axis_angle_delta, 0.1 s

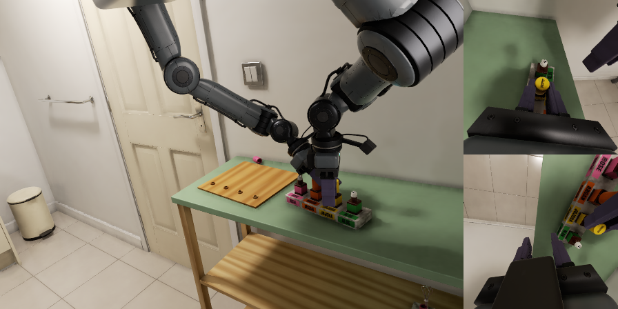R 284 -149 123, 0 0 -100, 76 65 0, 42. L 376 -65 87, 13 -76 -64, -98 -18 1, 24. Base. Camera -231 -683 538, 42 83 -36, 86 -50 -14

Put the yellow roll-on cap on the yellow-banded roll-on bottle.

right position: 0.0 0.0 0.0
left position: 0.0 0.0 0.0; gripper: 3.6
base: 0.0 0.0 0.0
